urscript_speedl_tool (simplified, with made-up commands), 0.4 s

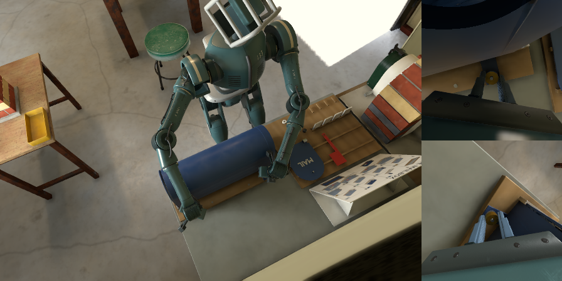R -189 1231 304, -12 96 27, -93 -20 31, 27. L 166 1230 467, -12 96 26, 99 14 -5, 27. Base. Camera 2023, -8 87 48, 100 9 0

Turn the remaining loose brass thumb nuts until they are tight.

right: speedl(in_tool([0.000, 0.000, 0.000, 0.01, 0.00, -1.62]), a=5)
right: rq_move(157)
left: speedl(in_tool([0.000, -0.001, 0.000, -0.02, -0.01, -1.61]), a=5)
left: rq_move(159)
set_base([0.000, 0.000, 0.000])
